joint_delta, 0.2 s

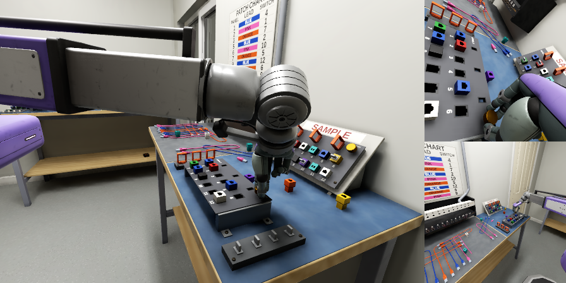R joints 22 86 160 37 -82 -87, 686 -136 63, 1 0 -100, 49 87 0, 14, tips 14 31 122, 24 62 123, 6 58 122, -8 29 70, -17 31 61. Torso joints 692. Base. Camera 488 -483 285, 23 93 -29, 97 -24 2

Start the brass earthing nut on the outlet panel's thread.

R500500497500506509486t504513496i499494499m500497499r500499495l501500497 B500500500
